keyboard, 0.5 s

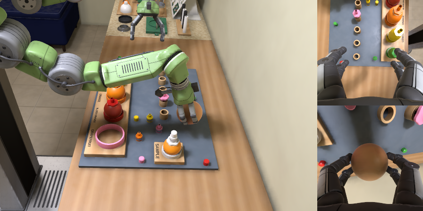R 151 645 727, 34 92 18, -2 -18 98, 76, tips 18 -47 147, 18 45 147, -18 43 147, -18 -46 147. L -15 542 1070, 1 89 -45, -100 0 -2, 113, tips 18 65 147, 18 -64 147, -18 -64 147, -18 64 147. Base. Camera 1604, 4 65 76, 100 -6 0

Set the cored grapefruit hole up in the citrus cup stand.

R> a55 r34 w33 i26 x15 L> d1 s60 k24 l1 z2
